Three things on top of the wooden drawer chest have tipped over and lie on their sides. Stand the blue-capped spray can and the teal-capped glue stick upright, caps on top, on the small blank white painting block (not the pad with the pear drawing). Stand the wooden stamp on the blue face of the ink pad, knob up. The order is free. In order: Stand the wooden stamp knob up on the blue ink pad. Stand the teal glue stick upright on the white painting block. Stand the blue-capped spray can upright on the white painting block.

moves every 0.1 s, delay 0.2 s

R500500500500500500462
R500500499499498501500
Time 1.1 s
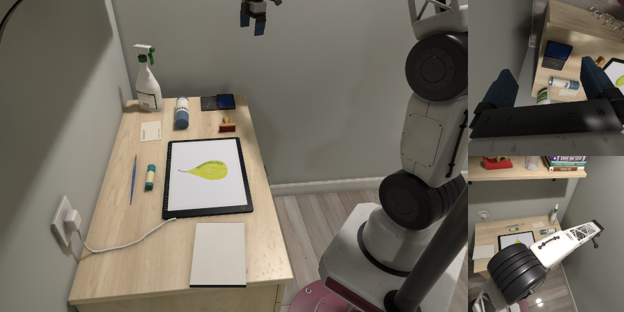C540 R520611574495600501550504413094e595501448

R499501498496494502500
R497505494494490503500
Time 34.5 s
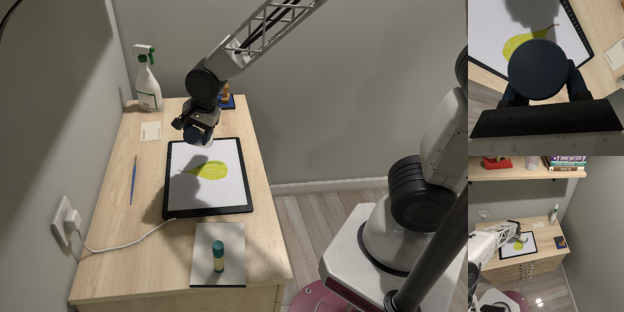C540 R477645438477597505411477540051e601494402

R517494444486507506500
R516495444486507506500
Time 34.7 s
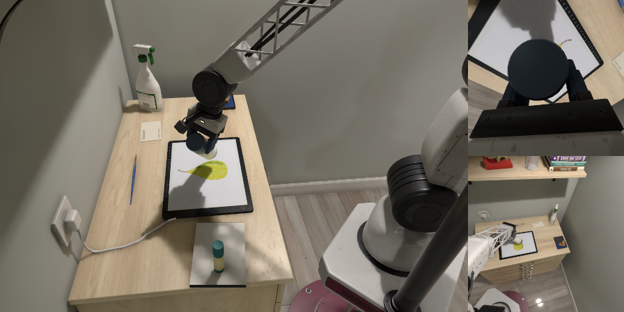C540 R480643426473596497415477547051e608493399

R516496444485508506500
R516497445484508507500
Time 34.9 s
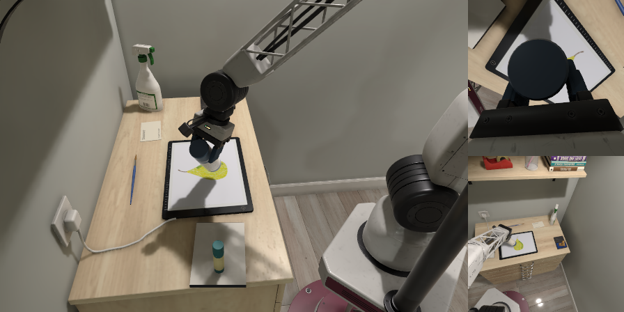C540 R484642414468594489418479553051e615492397

R515499450484509508500
R513500455484509507500
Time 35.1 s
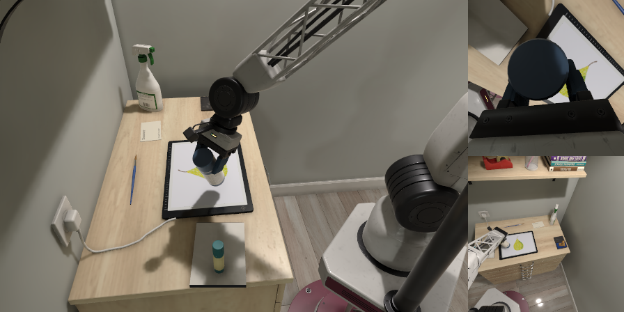C540 R487641403463591481422481560051e622493396

R511502462484508507500
R509503469485508507500
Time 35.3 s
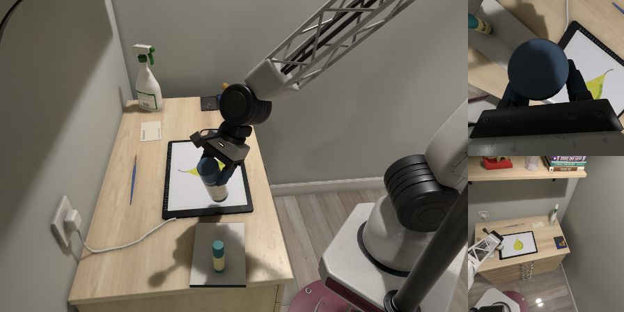C540 R490641392457586474428484567051e628494395

R506503477486508507500e519517500
R503504485487507506500e515518500
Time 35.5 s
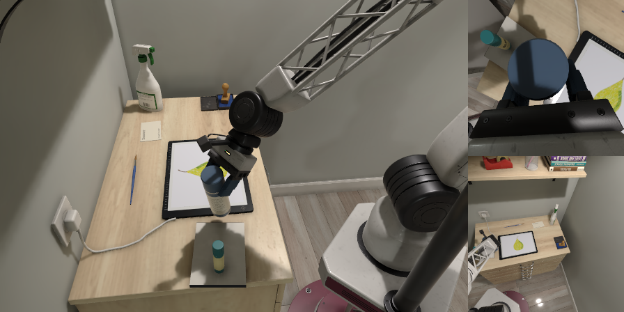C540 R492642383451581467433489573051e633497395

R502504491490505505500
R501503495492504503500
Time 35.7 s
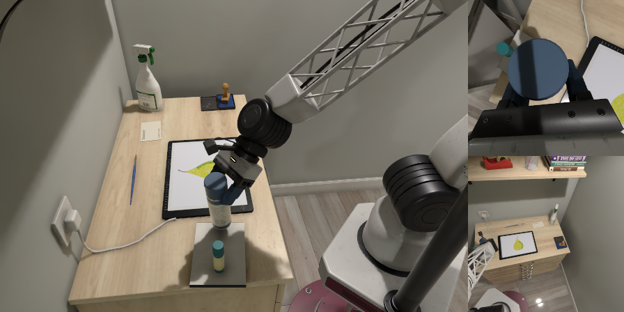C540 R494642378445574462438494578051e637500395

hold
R500500500499501501500
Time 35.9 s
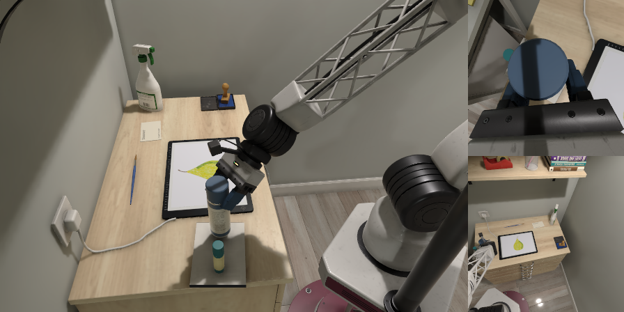C540 R494643376441569459441498581051e640504395

hold
hold
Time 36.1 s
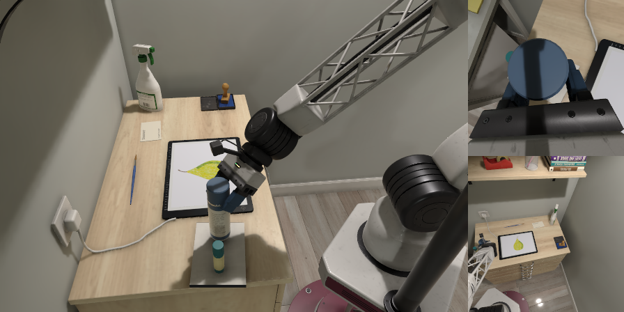C540 R494644376439567457443500582051e641506395

R500506500
R500511500
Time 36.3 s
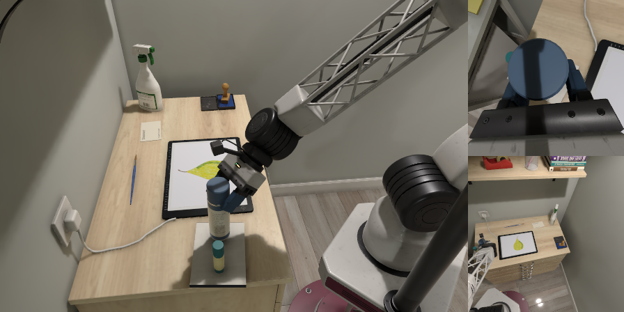C540 R494644376439566458443500582051e641506395

R500512500
R500509500
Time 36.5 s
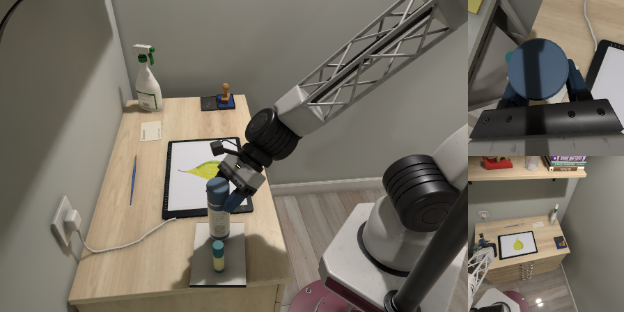C540 R494645376439566458443500582051e641507395

R500506500
R500503500
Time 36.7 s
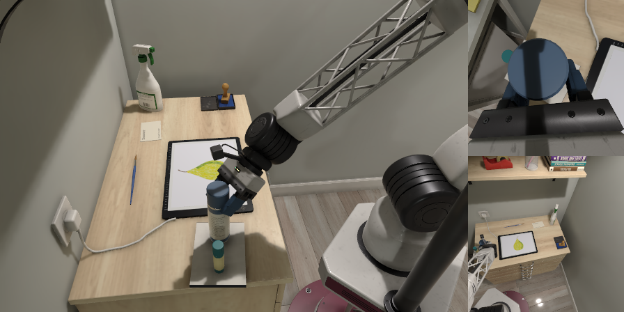C540 R494647376439566457443500582051e640508395

hold
hold
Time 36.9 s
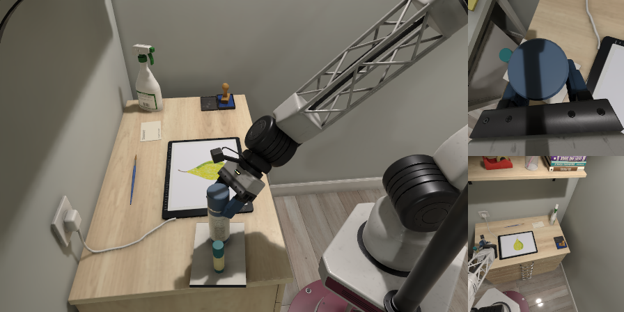C540 R494649375439566457443500582051e639509395

R500501500500500500527
hold
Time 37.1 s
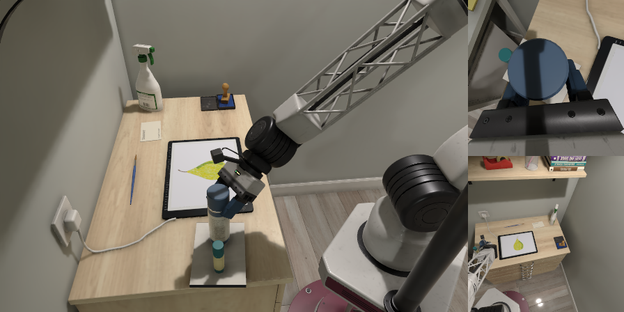C540 R494649376438566457443500582051e639509395

hold
hold
hold
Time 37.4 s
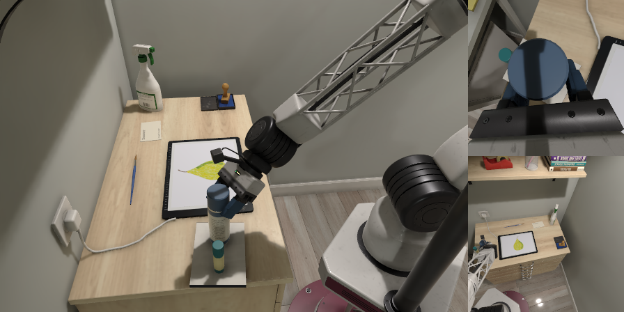C540 R494649376438566457443500582054e639509395

hold
R501498501
